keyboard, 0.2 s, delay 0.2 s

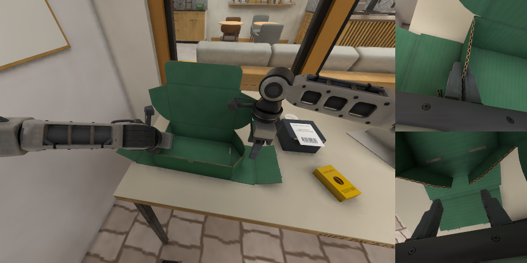R 173 354 311, 0 100 1, 21 -1 98, 60. L -121 410 397, 14 74 66, 98 0 -20, 2. Base. Head 5 43. Camera 443, 0 68 73, 100 0 0

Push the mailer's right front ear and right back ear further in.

R> a42 f15 w9 z50 L> x2
